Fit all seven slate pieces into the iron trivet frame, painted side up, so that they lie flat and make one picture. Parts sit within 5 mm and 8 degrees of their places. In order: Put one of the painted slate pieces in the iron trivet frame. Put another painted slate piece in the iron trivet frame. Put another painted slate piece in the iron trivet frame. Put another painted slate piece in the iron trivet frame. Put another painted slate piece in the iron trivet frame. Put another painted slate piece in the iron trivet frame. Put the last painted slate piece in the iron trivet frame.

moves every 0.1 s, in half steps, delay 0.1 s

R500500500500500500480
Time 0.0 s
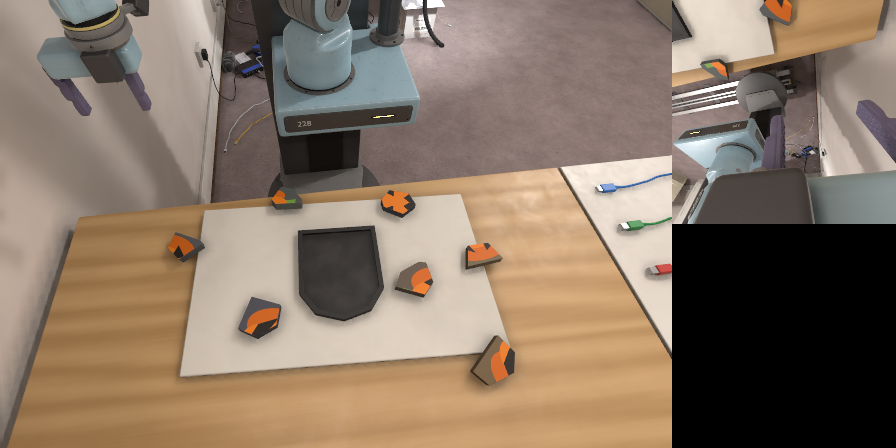C558 R429587352500600500401500487072e465492411

R501512494501492498500
R502532480500480496500
R504558465499464493500
R505580455498450492500
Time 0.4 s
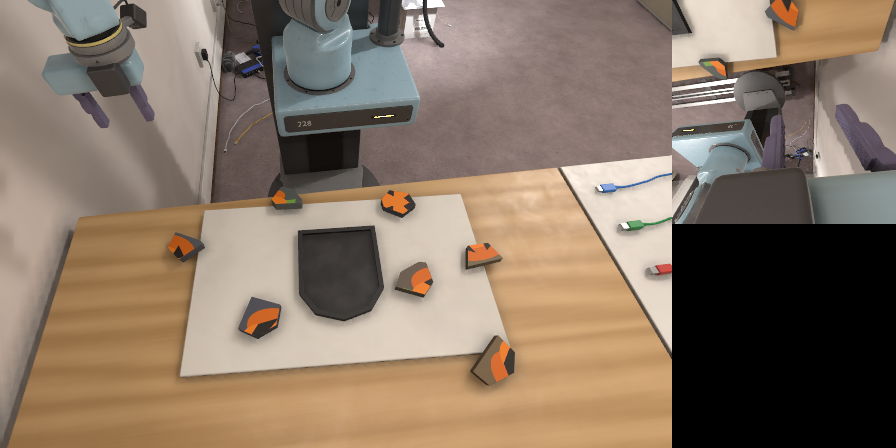C558 R429592349502600500403502476052e462493408

R506592448496444491500
R506596448497442489500
R507596451494442490500
R506596453493442489500
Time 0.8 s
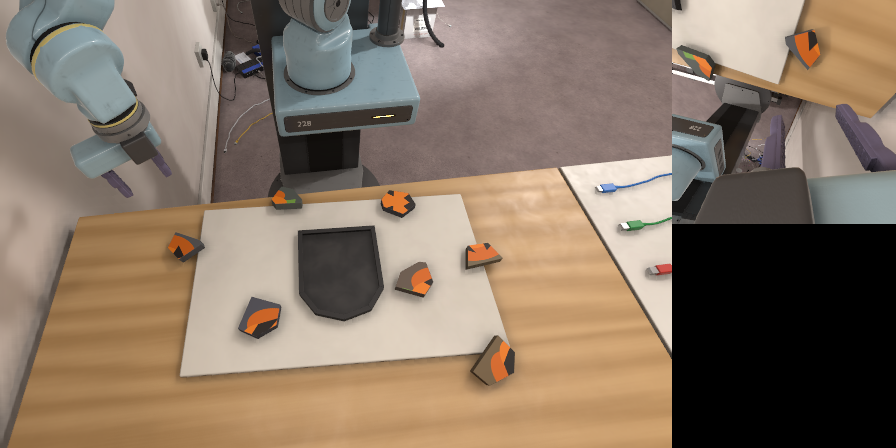C558 R431612338510600501422509438052e449503395

R504588461493446489500
R504578468492450491500
R504560477492462493500
R501542487495474497500
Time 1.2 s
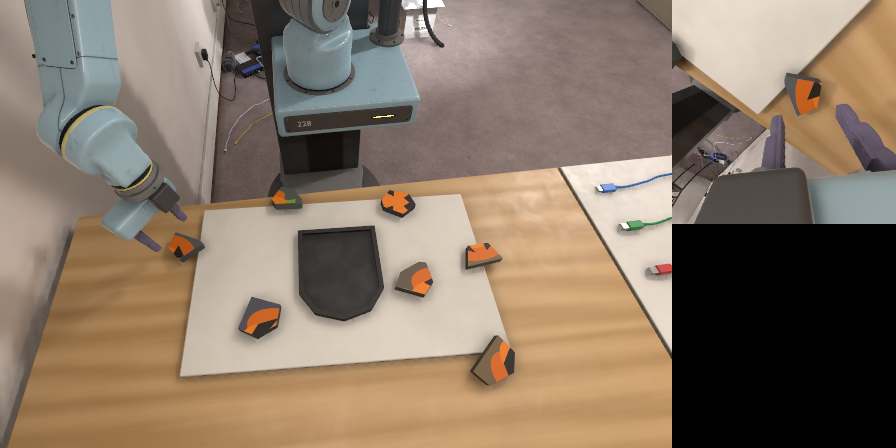C558 R432631331517598502453510412052e436518384

R499524493497486498500
hold
hold
hold
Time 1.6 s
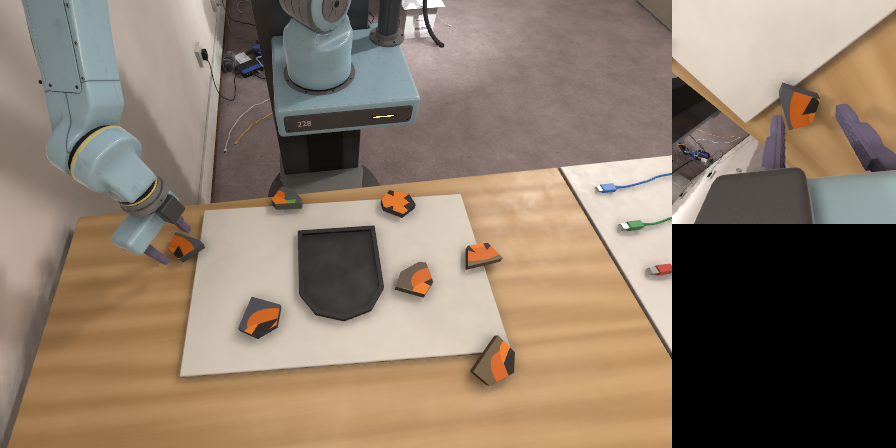C558 R432635329519598501461509408052e432523381

R502502501
R504512505502500501500
R508524507
R507528504
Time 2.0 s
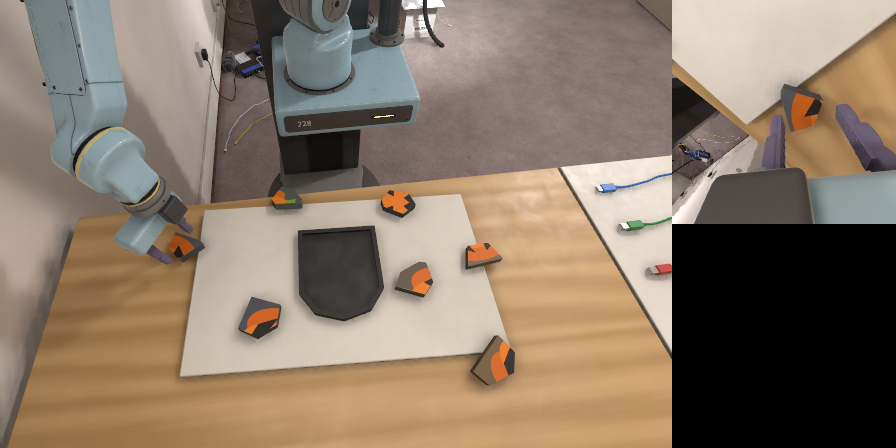C558 R432637330518598502461509408052e432523381

R504526500
R501514498499500502500
R499504497
hold
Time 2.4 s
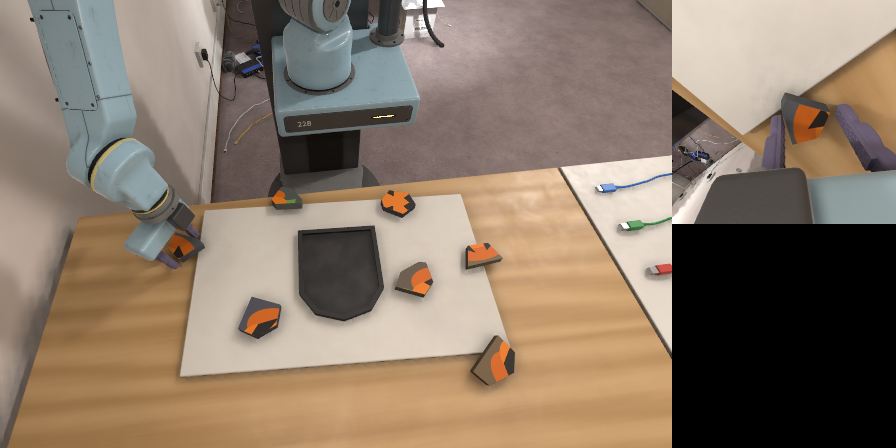C558 R433641330517598502461508408052e431526378

hold
R500500500500500500485
hold
hold
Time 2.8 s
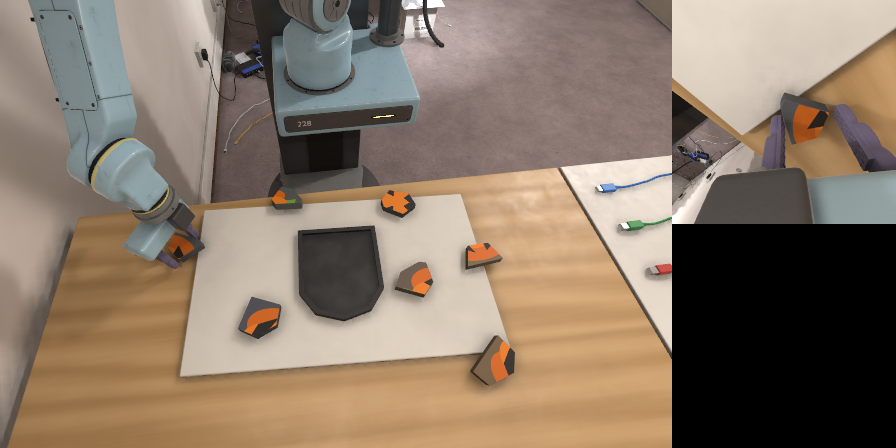C558 R433641330517598502461508408047e431526378

hold
hold
hold
R500500500500500500490
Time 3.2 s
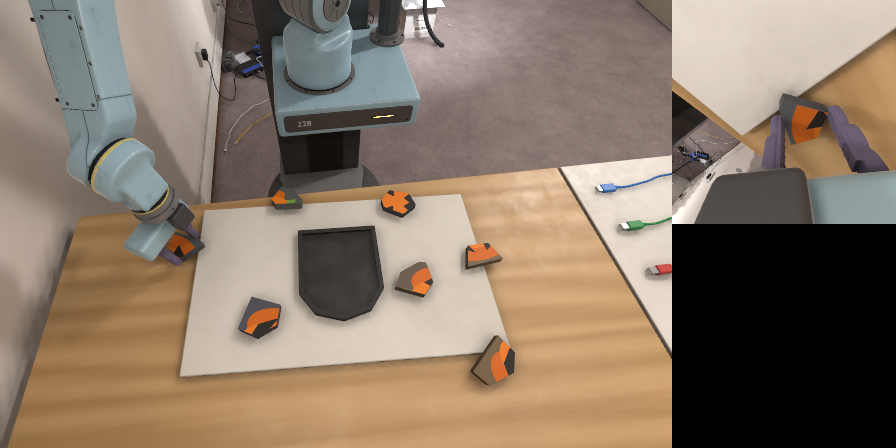C558 R433641330517598502461508408044e431526378

hold
hold
hold
hold
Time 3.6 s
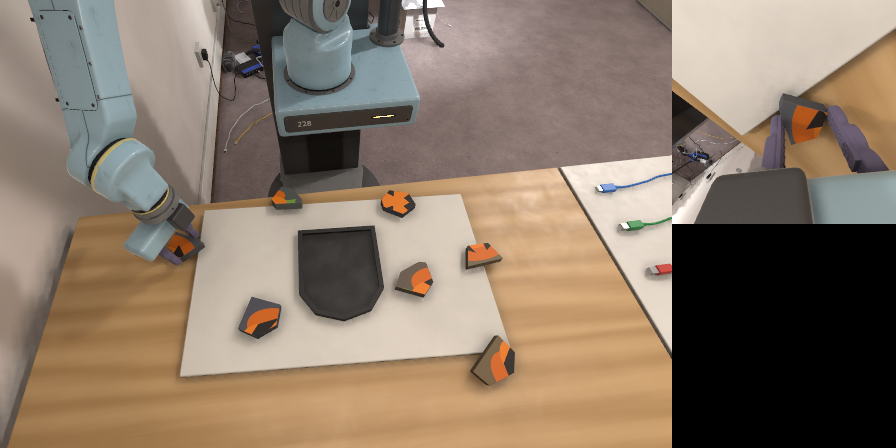C558 R433641330517598502461508408044e431526378

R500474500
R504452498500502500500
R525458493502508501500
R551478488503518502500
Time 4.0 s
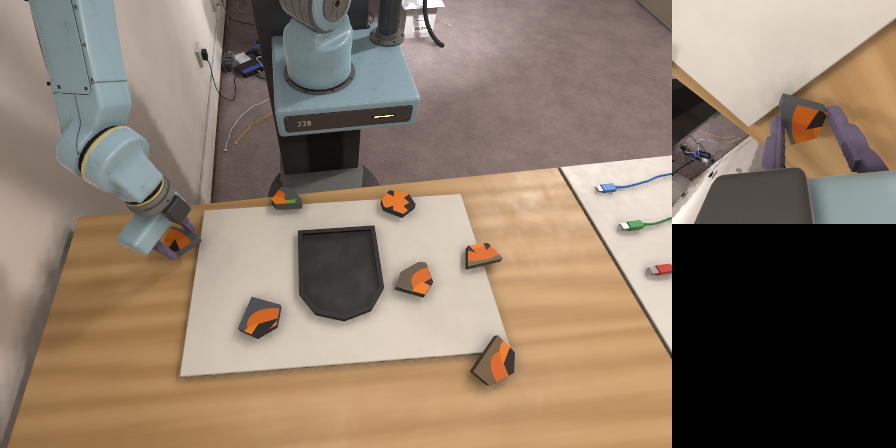C558 R434635329517599501460508409044e433522380

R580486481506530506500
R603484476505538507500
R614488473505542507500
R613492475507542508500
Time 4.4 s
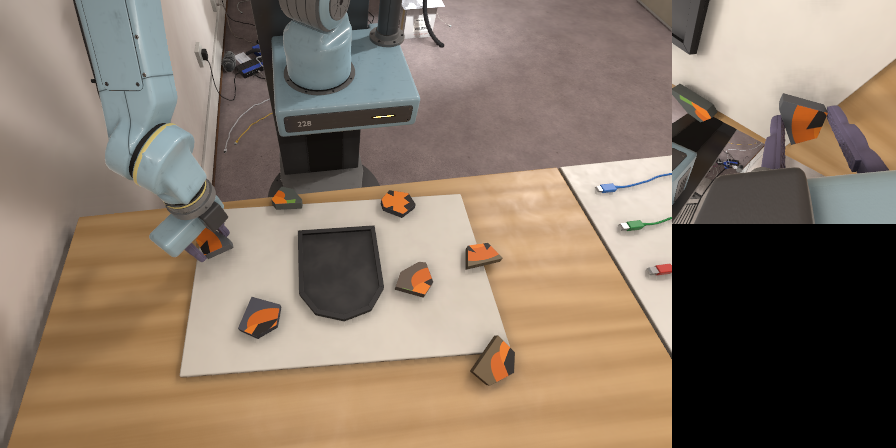C558 R453632325513599501439509422042e447517376

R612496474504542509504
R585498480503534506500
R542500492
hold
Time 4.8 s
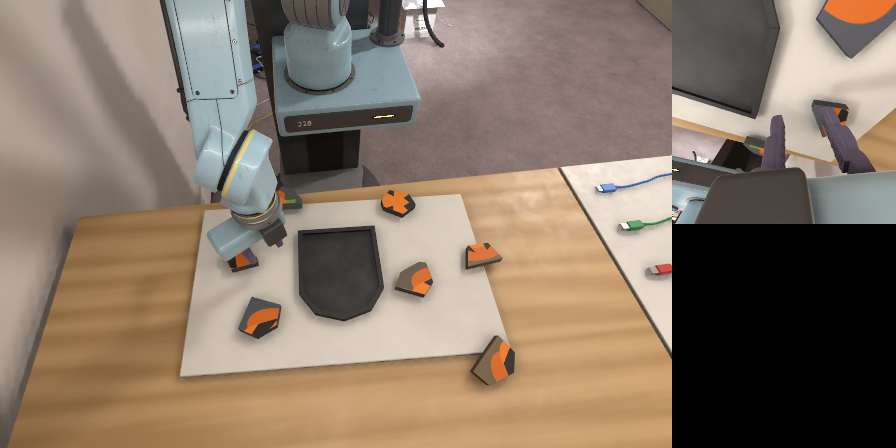C558 R474631320508600501419508442038e467514369

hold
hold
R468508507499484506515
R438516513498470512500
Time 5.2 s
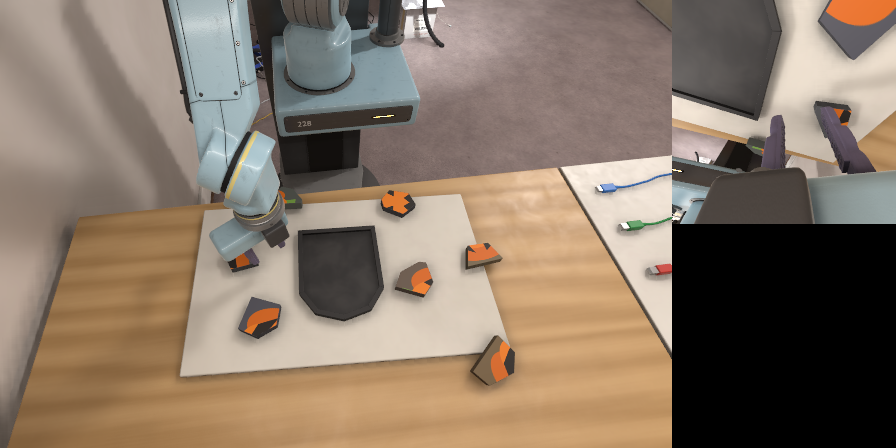C558 R473631321508600501420507440038e468514369

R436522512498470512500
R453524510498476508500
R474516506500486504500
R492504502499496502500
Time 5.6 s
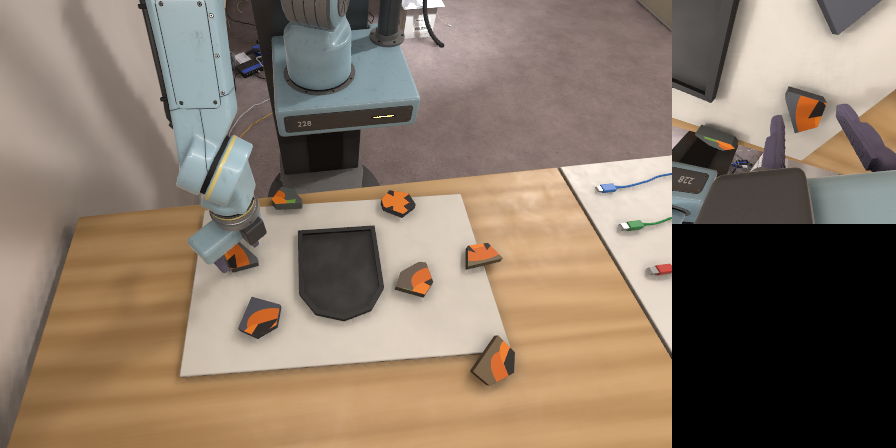C558 R461636323500600501434501425053e464516368

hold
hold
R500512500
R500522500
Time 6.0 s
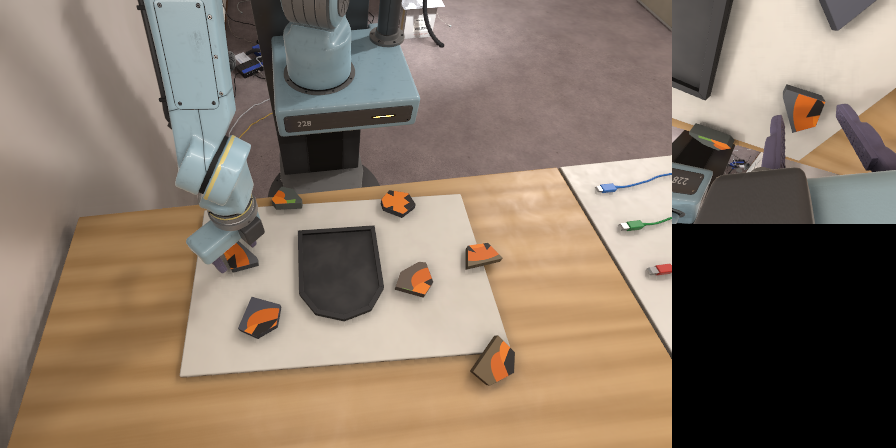C558 R460636323500600500434500425053e463516368

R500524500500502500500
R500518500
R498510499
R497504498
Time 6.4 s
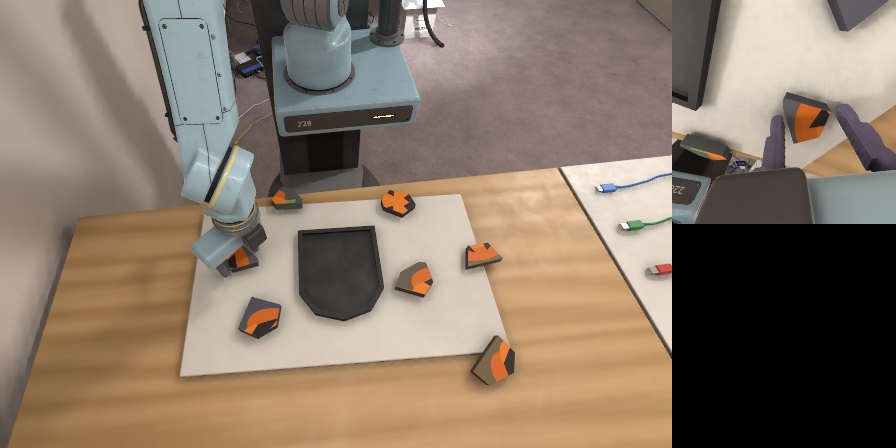C558 R460641323500600500433500425053e463519365

hold
hold
R501500498500500500485
hold
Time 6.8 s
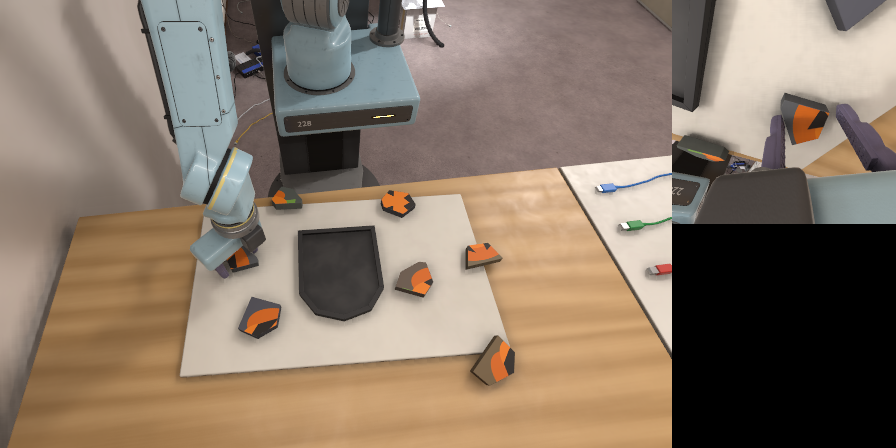C558 R460641323500600500433500425052e463520365

hold
hold
hold
hold
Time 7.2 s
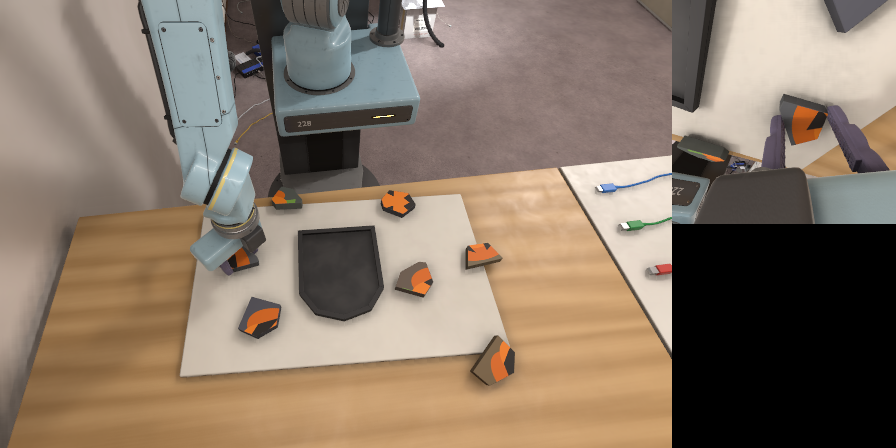C558 R460641323500600500433500425044e463520365

R500500500500500500490
hold
hold
hold
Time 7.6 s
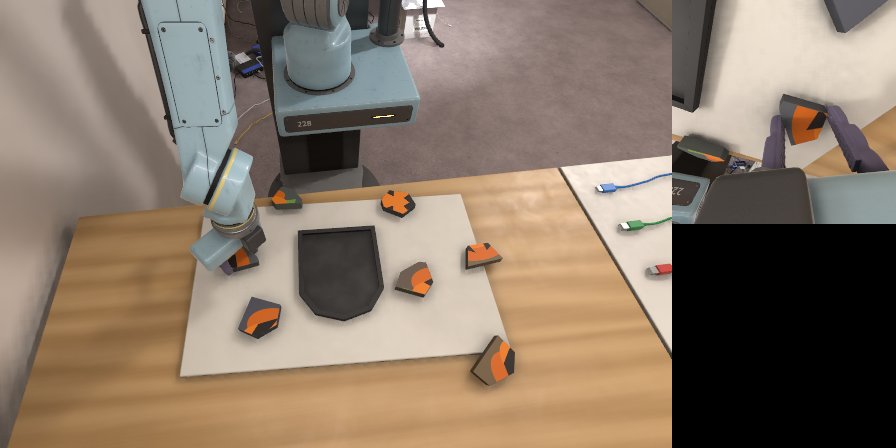C558 R460641323500600500433500425044e463520365

hold
R500482500
R504464500
R523462497500508500500
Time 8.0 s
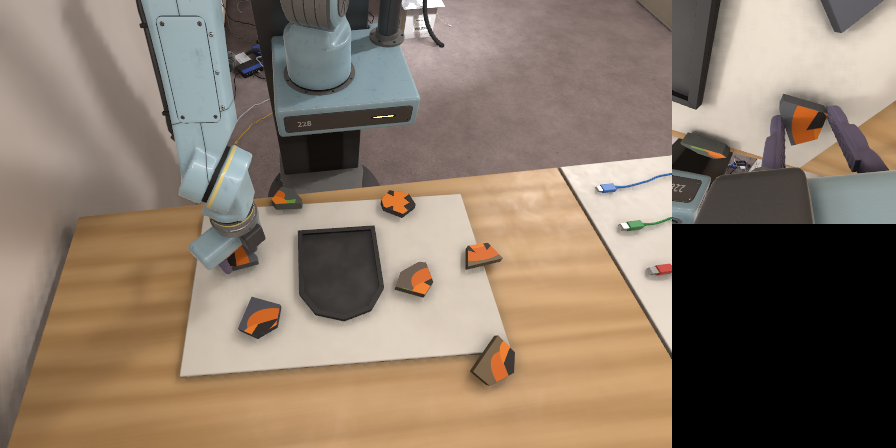C558 R460638323500600500433500425044e463519366

R547470490500520500500
R576476484500532500500
R598480478500540500500
R609488475500542500500
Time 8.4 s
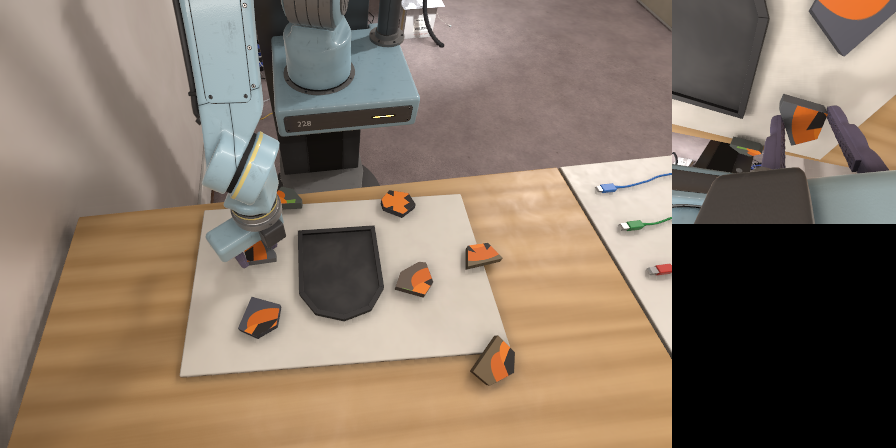C558 R473632320500600500421500439044e471514368

R610496477500542500500
R607502478498544499500
R605506477498544499500
R596512481500538500500
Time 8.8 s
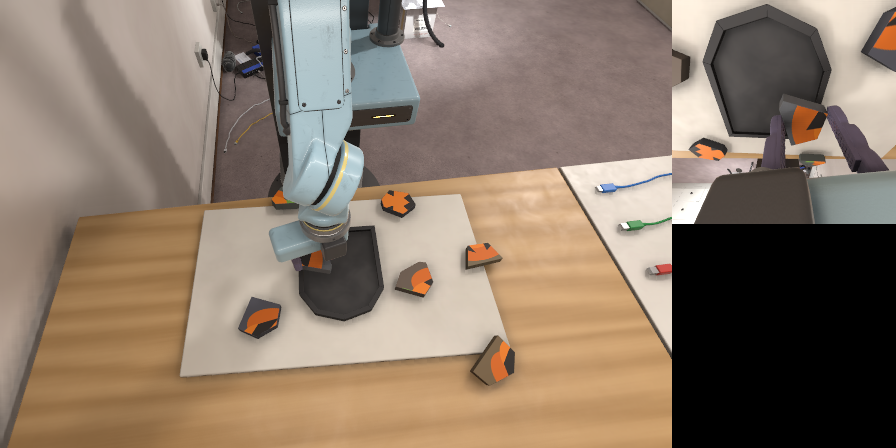C558 R497631315500600499405500469044e489515366

R583514483500532500500
R559514485500524500500
R537510491499516497500
R518506496499508497500
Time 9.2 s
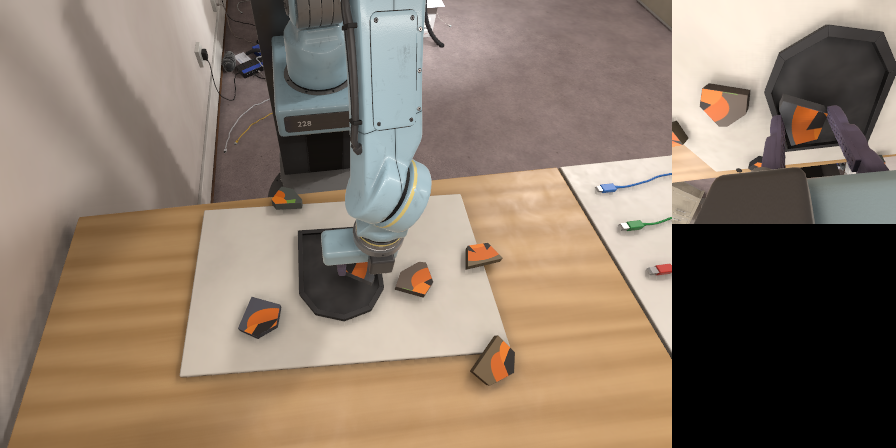C558 R513634312500600499400500490044e504519363

R505502499500502500500
hold
hold
R499502502
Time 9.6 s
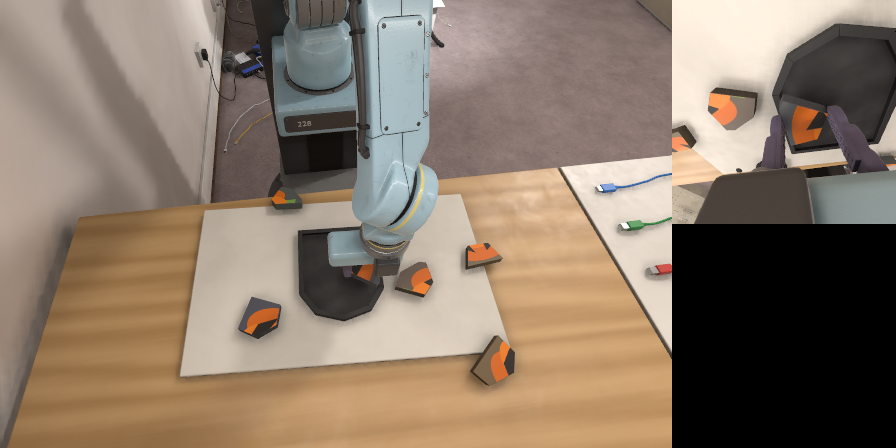C558 R514635311500600499400500492044e505520363

R499508502499500502500
R500512500
R500516500
R500516500
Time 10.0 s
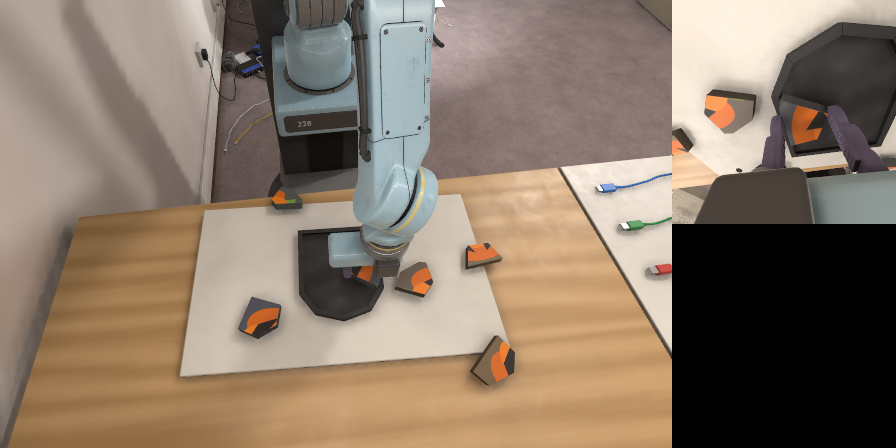C558 R514637311500600499400500492044e506521362

R500512500
R503508499
R503506499
hold
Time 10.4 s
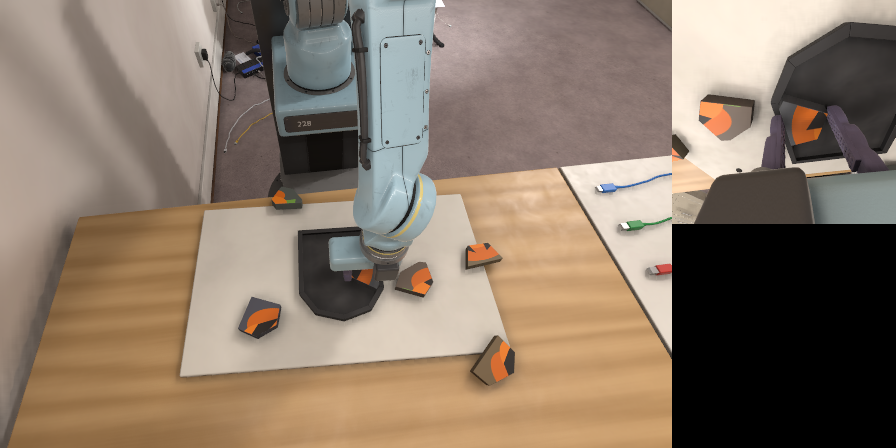C558 R515639311500600499400500492044e506523361

hold
R503502499500500500510
R503502499500500500505
hold
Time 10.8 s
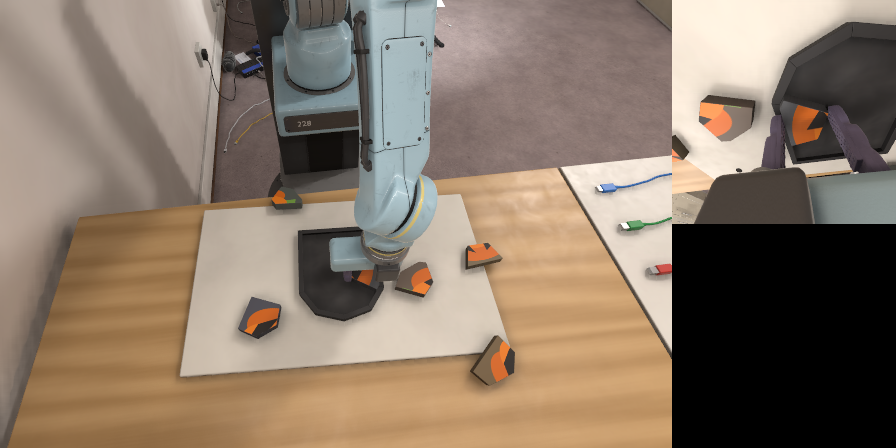C558 R515640311499600499400499492048e507523361

hold
hold
hold
R502488501
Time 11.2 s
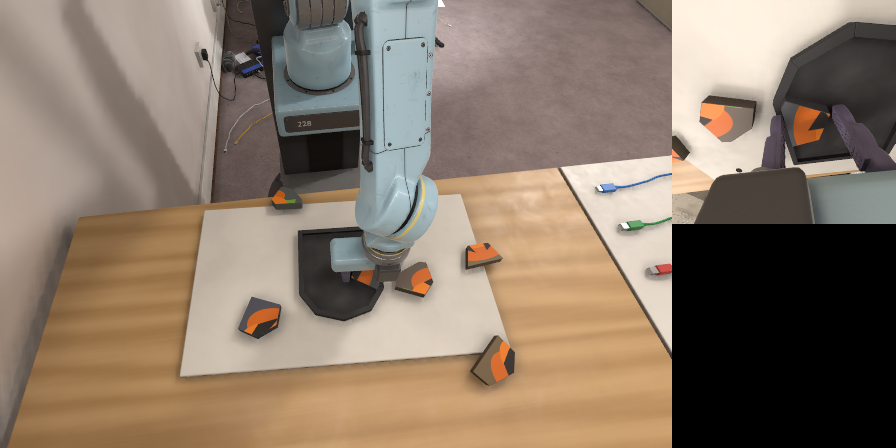C558 R515640311499600499400499492049e507523361

R498474499500498500516
R478470494500482500500
R450474487500460500500
R419478481500436500500
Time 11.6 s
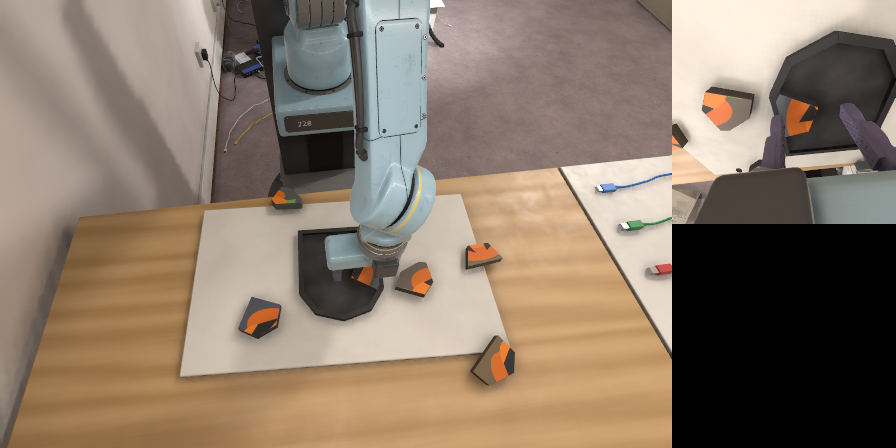C558 R512635310500600499402499483062e504521362

R397482476500418500500
R387494472502412501500
R386502474502414501500
R397508476502420501500
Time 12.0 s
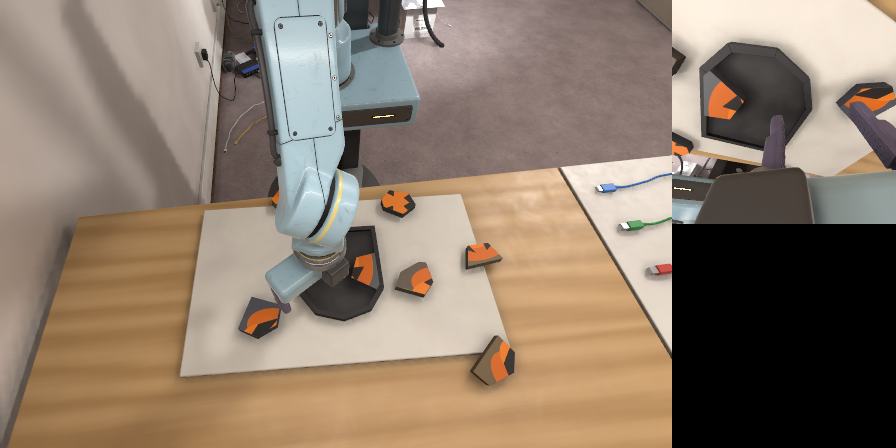C558 R489632305500600500430500429065e485520361

R412514480500432500500
R437516485500450500500
R457514491500468500500
R482508495500484500500
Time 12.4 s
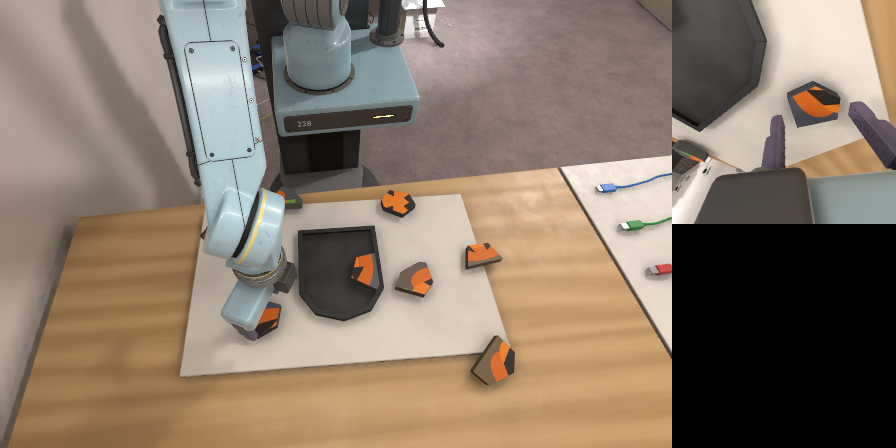C558 R472635301500600500469500405065e468525359

hold
R500500500
hold
R500502500
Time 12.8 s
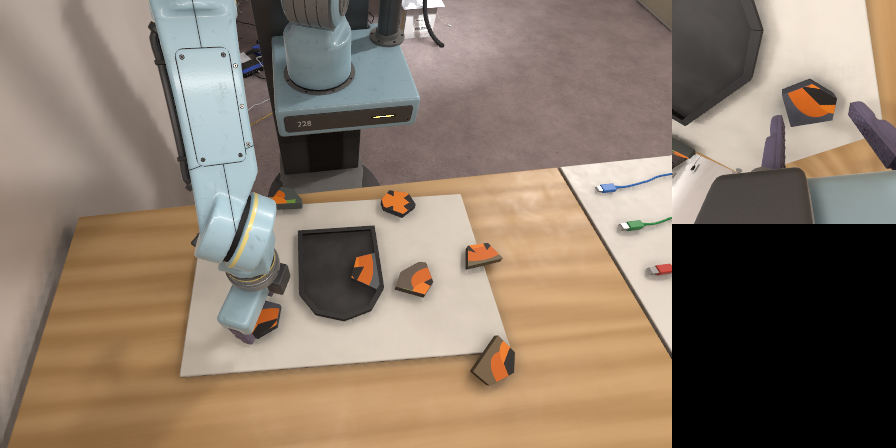C558 R471636301500600500473500404065e465527358

R500512500
R500524500499500502500
R500524500
R500518500
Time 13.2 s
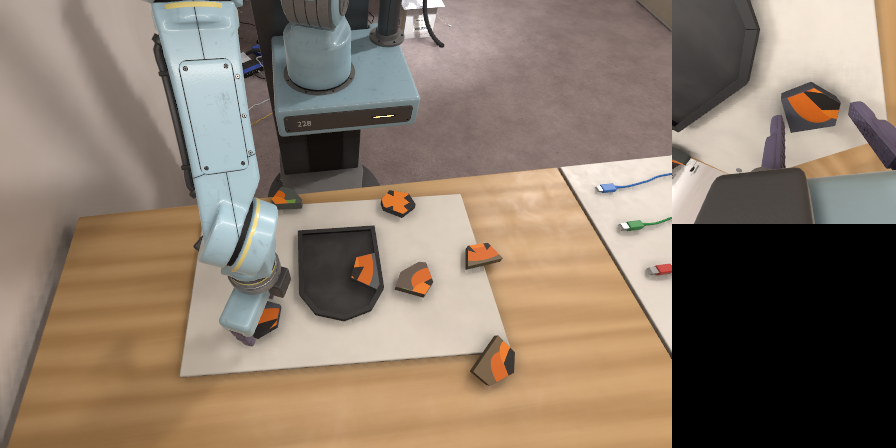C558 R471639301499600500473500404065e466528357

R498512499
R499506497
hold
hold
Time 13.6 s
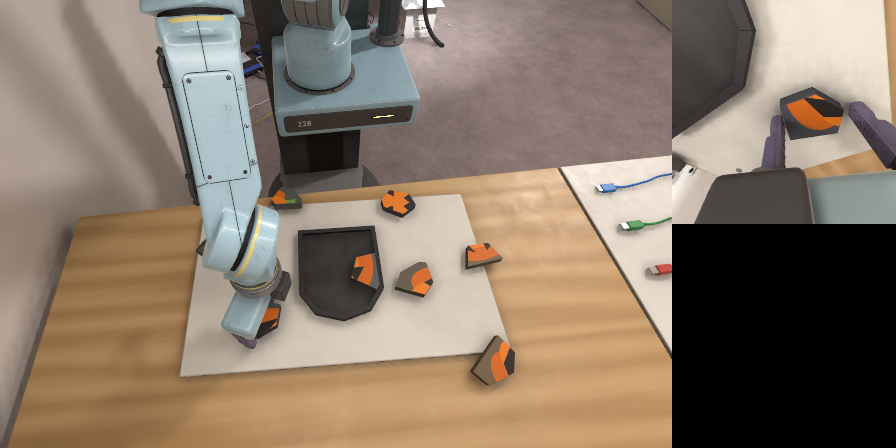C558 R470641300499600500473500404065e466530356

R500500500500500500486
hold
hold
R501500498
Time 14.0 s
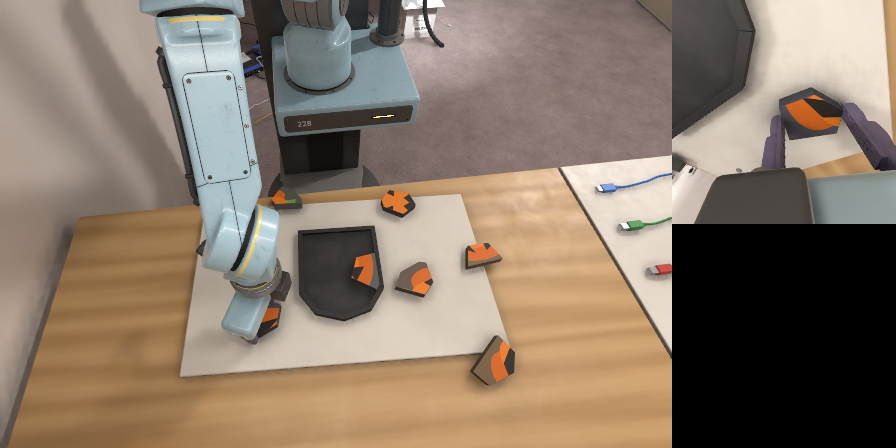C558 R470641300499600500473500404058e466530356

hold
hold
R500500500498500499490
hold
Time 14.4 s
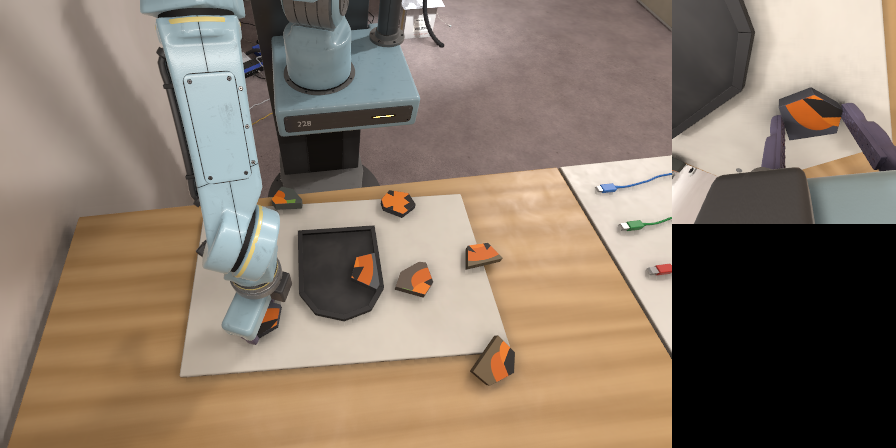C558 R471641300499600500473499404057e466530356

hold
hold
hold
R500482500
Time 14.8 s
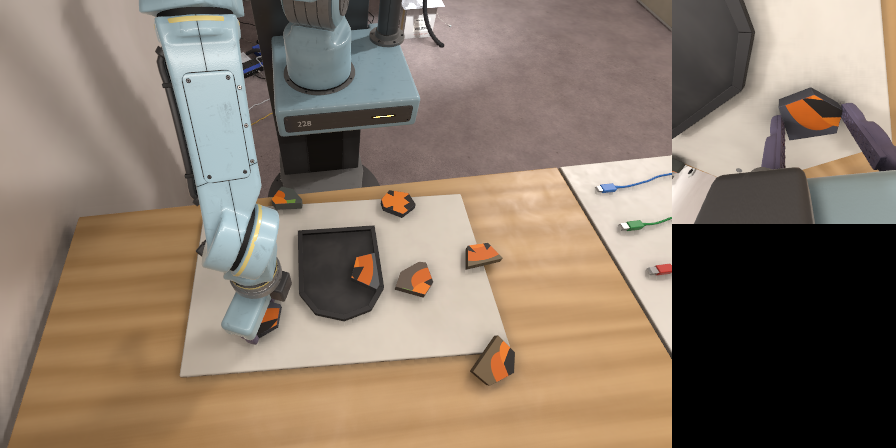C558 R471641300499600499473499404057e465530356

R502464504500502500500
R523458516500518500500
R548466529500540500500
R575474545502560501500
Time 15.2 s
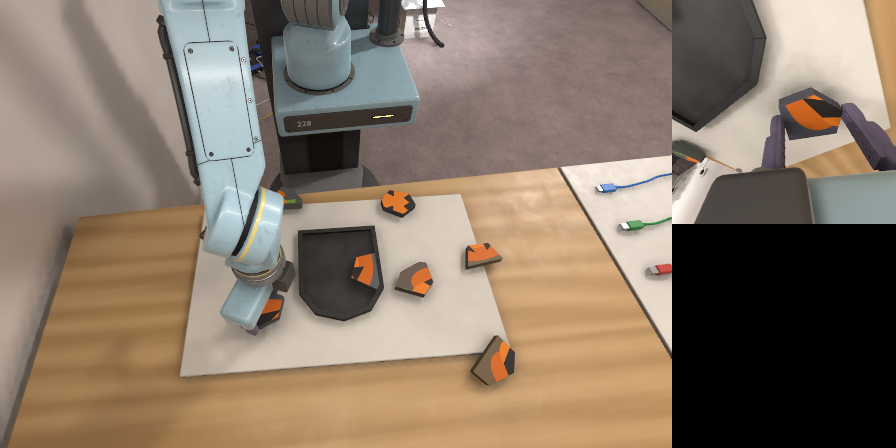C558 R474634302499600499463499407057e467525359

R595482559503576499500
R606492565500586500500
R607502568500588500500
R601508562502582501500
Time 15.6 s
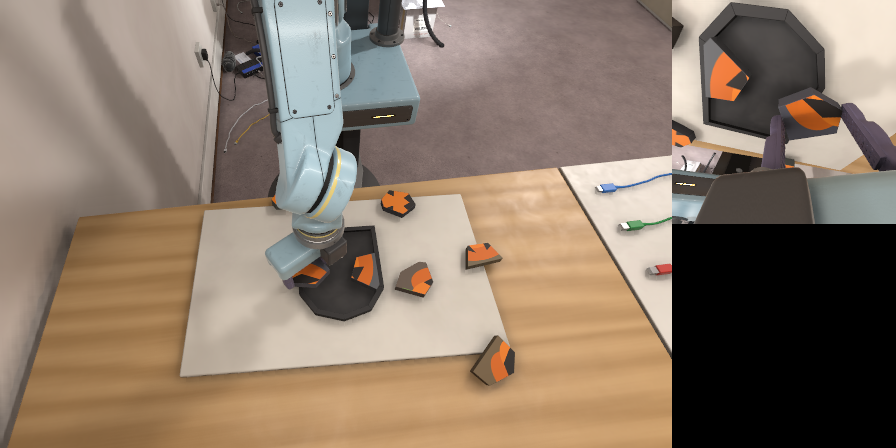C558 R495631315499600500417499444057e485516364

R583514552502570501500
R561516539500552500500
R542514526500534500500
R521508512500516500500
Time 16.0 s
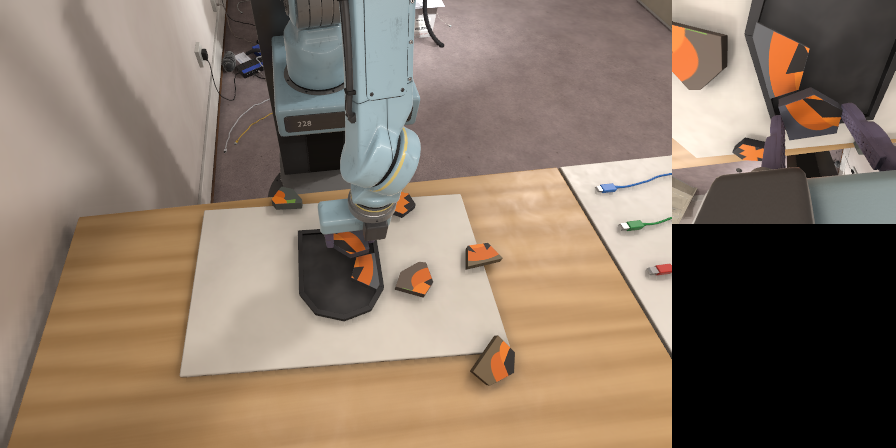C558 R511634326499600500401499488057e503514369

hold
hold
hold
R500504500
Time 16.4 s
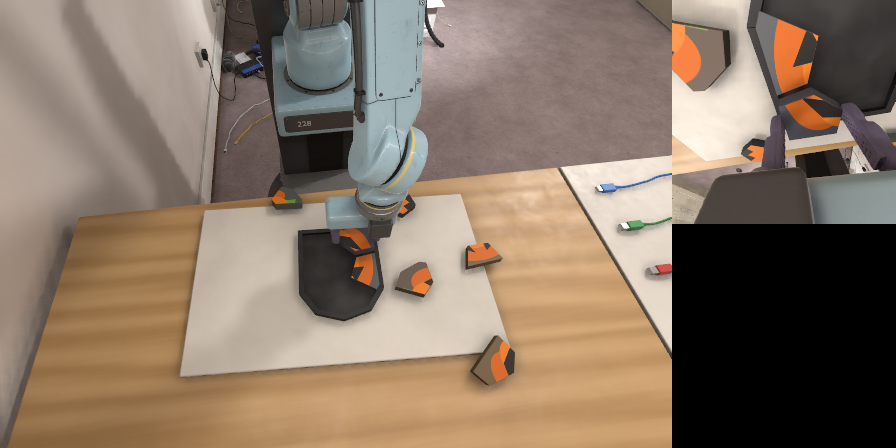C558 R513635327499600500400499493057e505514369

R500508500
R501512498
R500514500
R500514500
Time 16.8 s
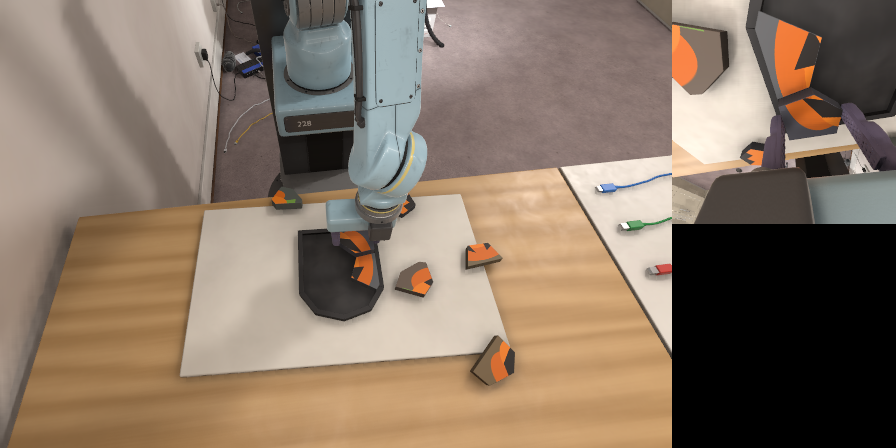C558 R513637327499600500400499492057e505515368

R502512501
R503508502
R502506504
hold
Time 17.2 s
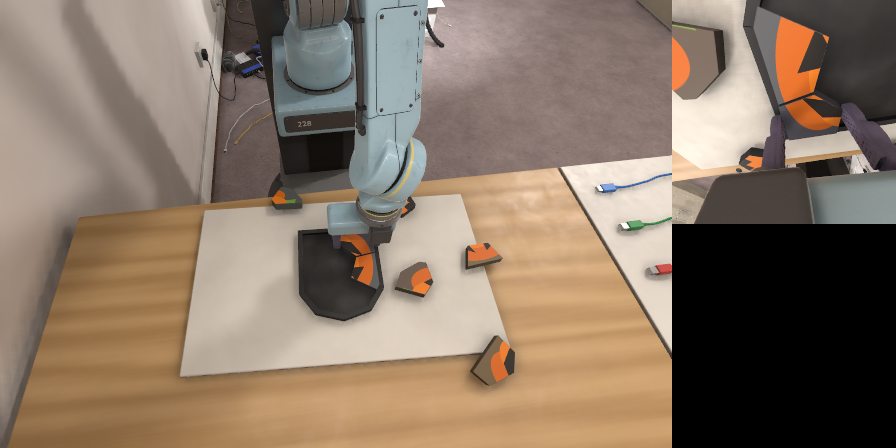C558 R513639327499600500400499492057e506517366

hold
hold
R500500500501500498510
R500502500501500498505
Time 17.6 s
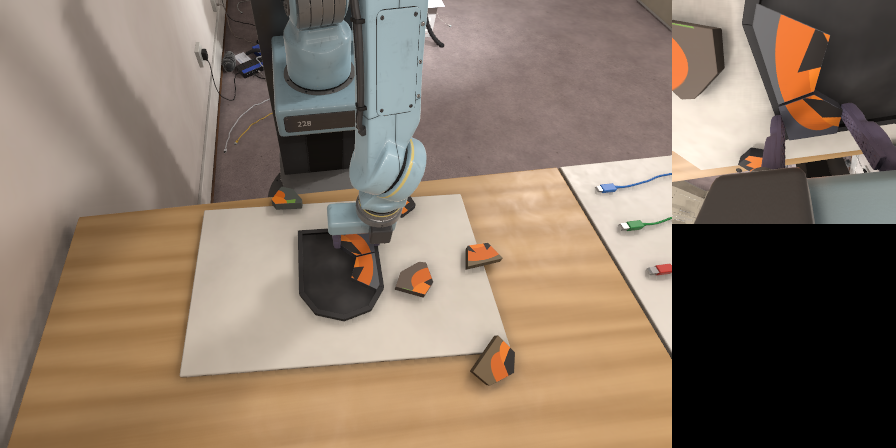C558 R513640327499600500400499492057e506517366

hold
R500500500
hold
hold
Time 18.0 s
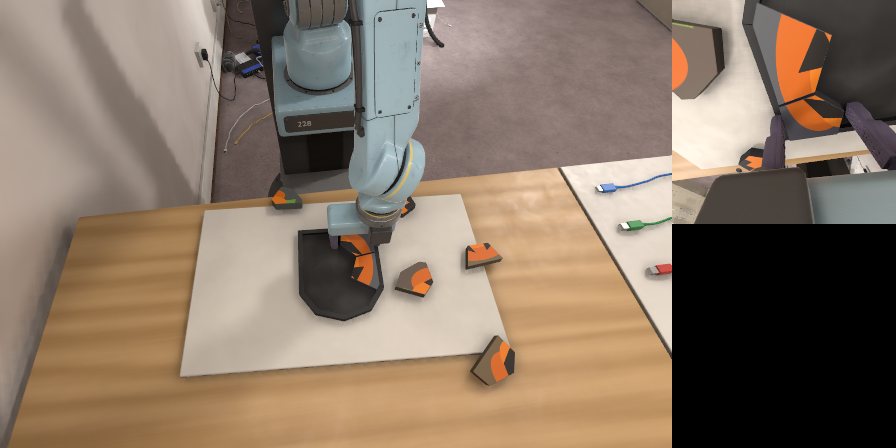C558 R513640327500600501400500492062e505517366

hold
R503488499
R502476501499498502500
R487476515497486501500
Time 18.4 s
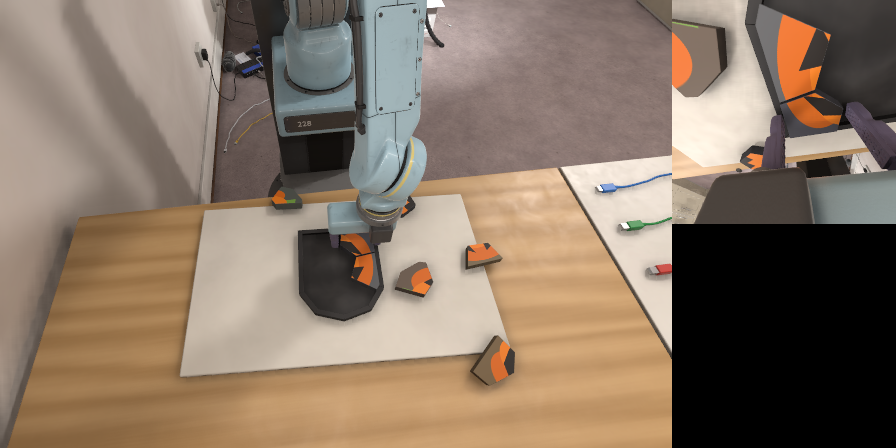C558 R514638327500600501400500492062e505517367

R466484531493472501500
R443486548487456502500
R429488561483442502500
R420494567482436504500
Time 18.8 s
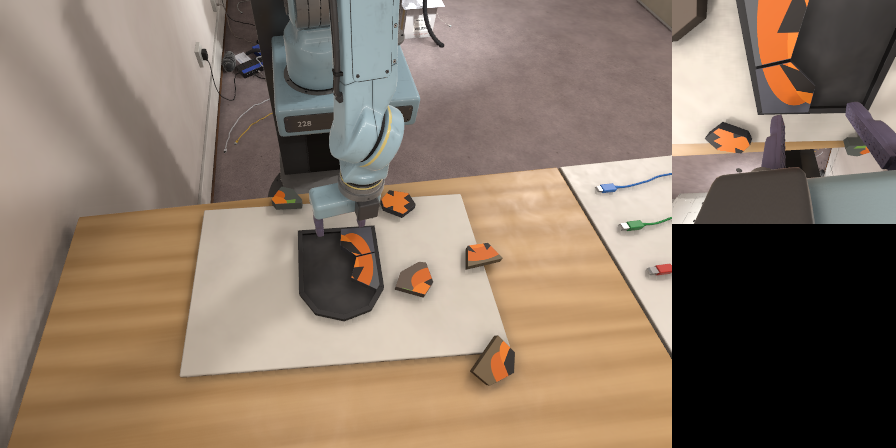C558 R504634335499600493406497466062e500510372

R420502567483436506500
R422508568482436511500
R433510556485446510500
R463506532493470505500
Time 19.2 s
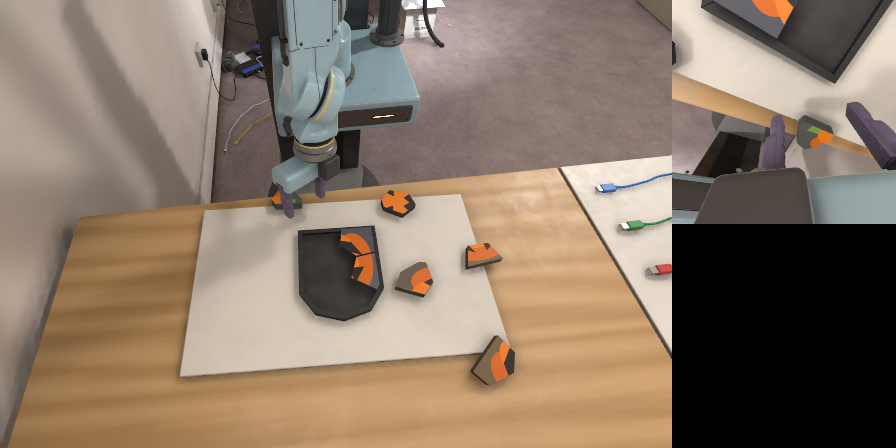C558 R487635350500598480433485427062e490505378

R488502509497492501500
hold
hold
R498500499500500500500
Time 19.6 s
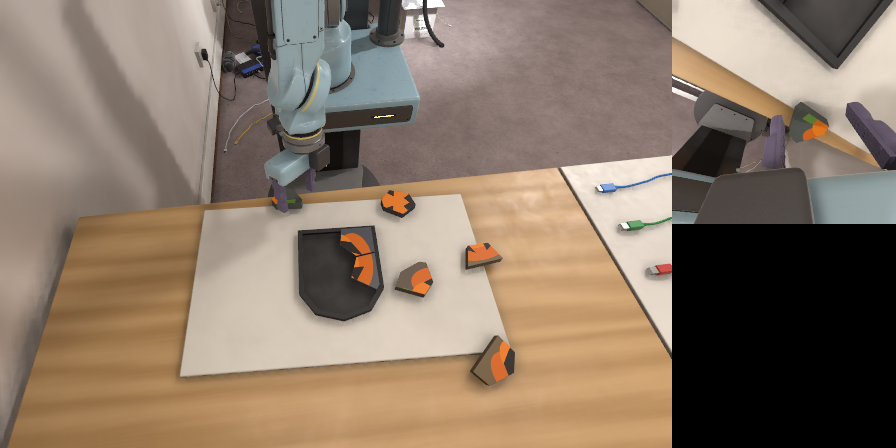C558 R484635353501597478439483422062e488505378

hold
hold
hold
R498500499499498502503
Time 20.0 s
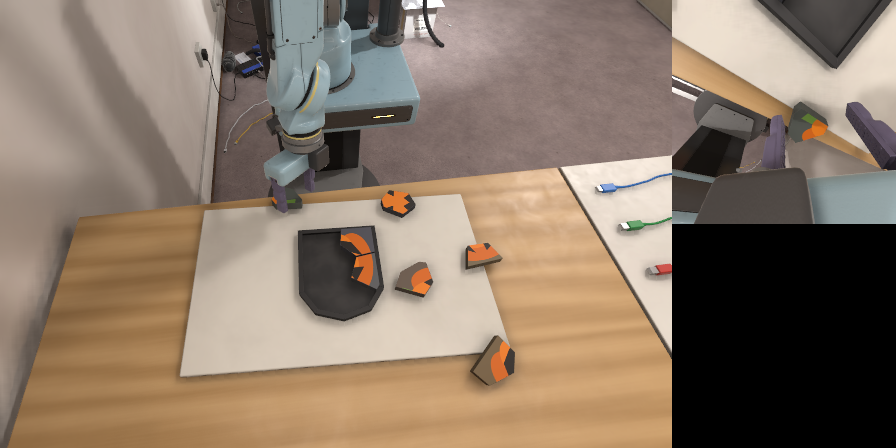C558 R484635352501597478440483422062e488505378

hold
hold
hold
hold
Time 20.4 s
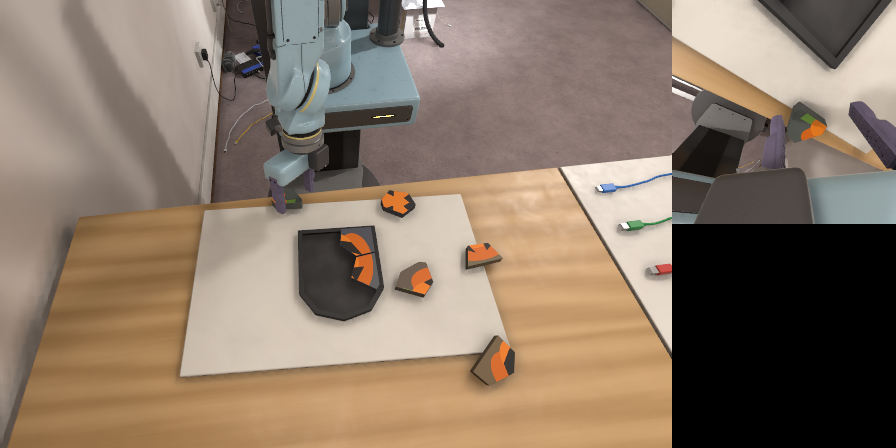C558 R484635352501597477440482422065e489505378

hold
R497500501502498501500
hold
hold
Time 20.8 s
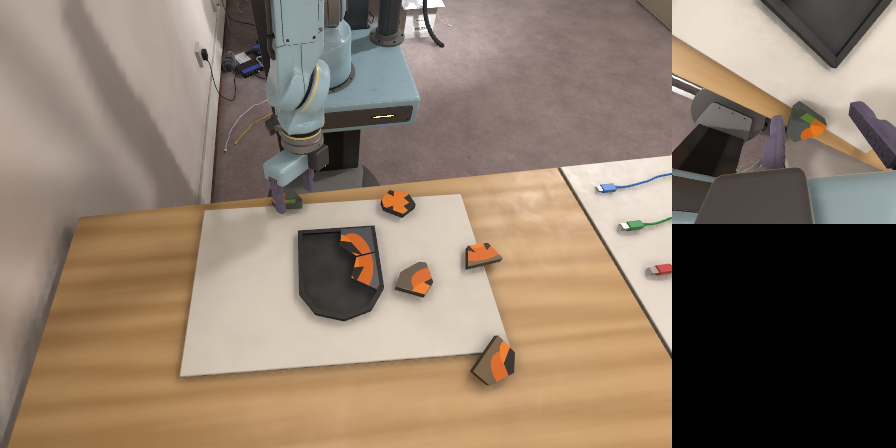C558 R483635352501598478441482421065e488505378

hold
R498502499
hold
hold
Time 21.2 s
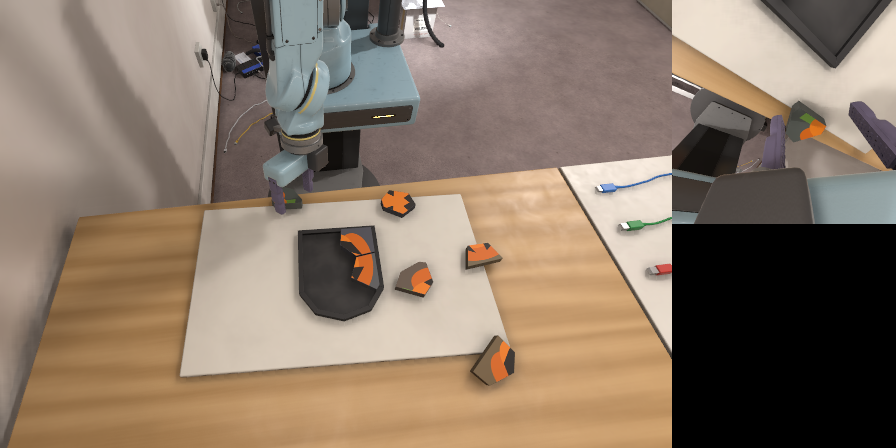C558 R483635352501598478441483421065e488505378

hold
hold
R497500501 B500501500
R494500499 B500502500
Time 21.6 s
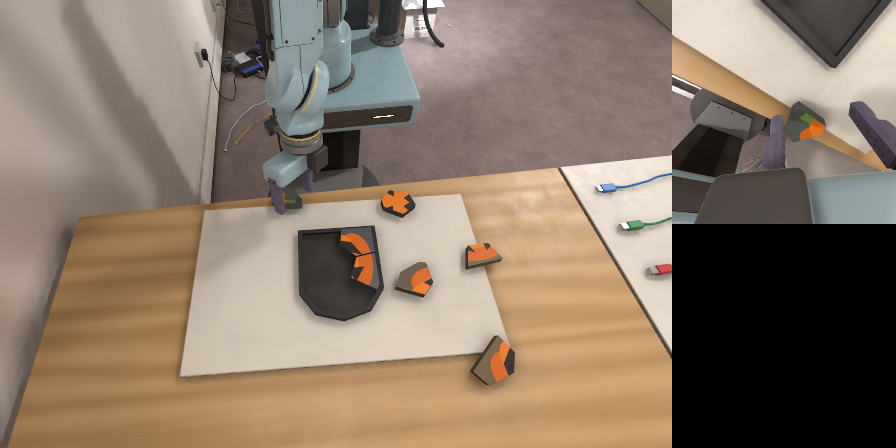C558 R483635352501598478441483421065e488505377

R494500499 B500504500
R491500500500498500500 B500505500
R489500499 B500506500
R485500498 B500507500
